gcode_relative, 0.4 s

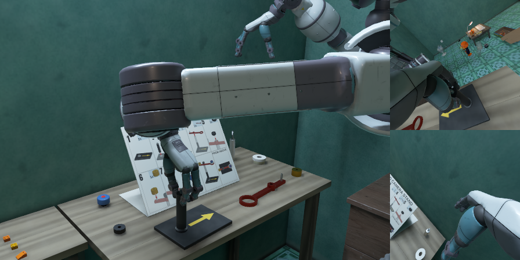R 592 -384 467, 0 0 -100, 100 0 0, 119, tips 21 -14 152, 34 130 154, 9 130 155. L 545 248 127, 0 -1 -100, 98 -21 0, 21, tips 20 -38 153, 34 -80 155, 8 -79 154. Camera 33 1043 627, 48 -82 -31, -86 -51 1

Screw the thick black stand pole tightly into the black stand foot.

T1 G91 G1 X0.3 Y0.5 Z0.0
T2 G91 G1 X0.4 Y0.1 Z-0.3 A0.1 B0.2 C-1.2 S24.6
T2 M100 (thumb) -1.4 6.2 0.8
T2 M100 (index) 0.5 -4.3 -0.2
T2 M100 (middle) -0.2 -4.4 0.1
